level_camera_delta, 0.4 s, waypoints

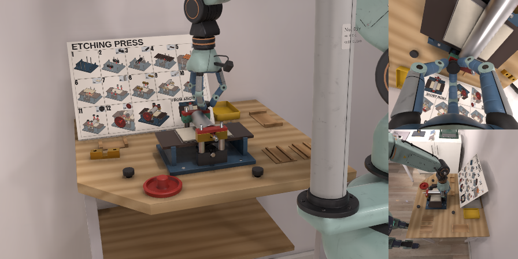R 21 358 1114, 1 100 0, -98 1 -20, 22, tips 0 -19 146, 17 8 146, -17 9 146. Base. Camera 482, -1 36 93, 100 2 0

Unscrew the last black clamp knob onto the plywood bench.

R499499501500390501485t500509496i488495494m512495494 B500500500
